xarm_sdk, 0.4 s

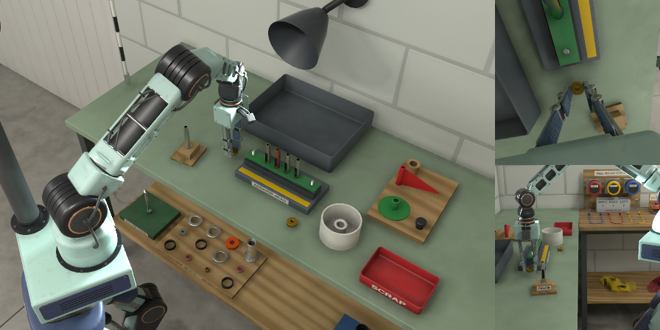R 517 286 848, 0 0 -100, -86 -51 0, 29. Base. Camera 45 -849 2025, 29 64 -71, 91 -42 -1
arm.set_servo_cartesian([516.9, 285.8, 848.5, -179.8, 0.0, -59.1])
arm.set_gripper_position(179)
base.move(0.0, 0.0, 0.0)

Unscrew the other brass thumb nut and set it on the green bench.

arm.set_servo_cartesian([516.2, 285.1, 827.5, -179.6, 0.3, -69.3])
arm.set_gripper_position(248)
base.move(0.0, -0.1, 0.0)
